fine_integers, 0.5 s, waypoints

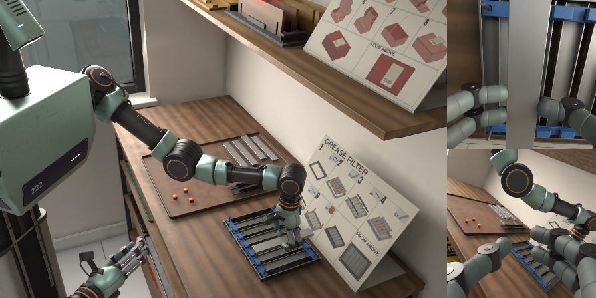R 355 -43 254, 6 100 -1, 84 -4 53, 18, tips 0 -18 146, 12 17 147, -12 17 147. L 646 291 72, 0 0 -100, -72 69 0, 23, tips 0 21 129, 12 -19 130, -12 -19 130. Base. Camera 787 -629 974, -30 79 -53, 93 36 2
35539,-4303,25393,-9520,-16096,-16439,1823,0,-1814,14587,1152,1716,14665,-1152,1722,14678,64580,29135,7183,-12288,28885,29,2335,0,2138,12880,1152,-1896,12994,-1151,-1918,12995,0,0,0

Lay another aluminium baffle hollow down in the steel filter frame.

35596,-4347,25364,-9518,-16105,-16441,1825,0,-1748,14588,1151,1702,14659,-1151,1705,14672,64687,29355,3169,-12314,28934,-83,872,0,1579,12650,1152,-1363,12785,-1152,-1388,12786,-5,2,-2
